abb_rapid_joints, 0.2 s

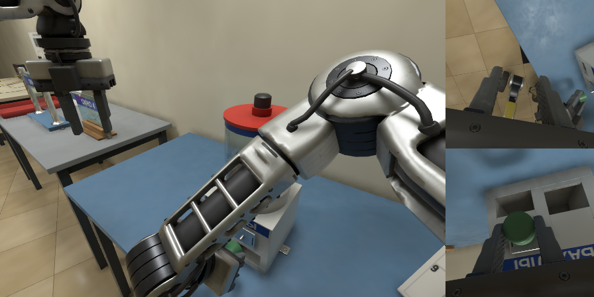R joints 110 -9 -124 107 -101 93 -24, 399 -41 99, 54 -49 -68, 67 74 0, 34. L joints 127 30 -116 66 -59 98 38, 519 221 332, 0 0 -100, 11 -99 0, 42. Torso joints 300. Base. Head -4 28. Camera 131 -6 481, 88 -6 -47, -7 -100 0
T_ROB_R: MoveAbsJ [109.7,-8.7,-123.5,106.9,-101.3,92.7,-24.4], vmax, fine, tool0;
T_ROB_R: g_MoveTo 34.3;
T_ROB_L: MoveAbsJ [127.5,29.7,-116.0,66.2,-58.6,98.2,37.8], vmax, fine, tool0;
T_ROB_L: g_MoveTo 42.4;
Set_torso [299.9];
Set_base [0.0,0.0,0.0];
Set_head [-3.9,27.9];

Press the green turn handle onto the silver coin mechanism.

T_ROB_R: MoveAbsJ [110.1,-7.7,-124.8,107.7,-103.2,91.7,-25.1], vmax, fine, tool0;
T_ROB_R: g_MoveTo 24.3;
Set_base [-0.1,0.0,0.0];
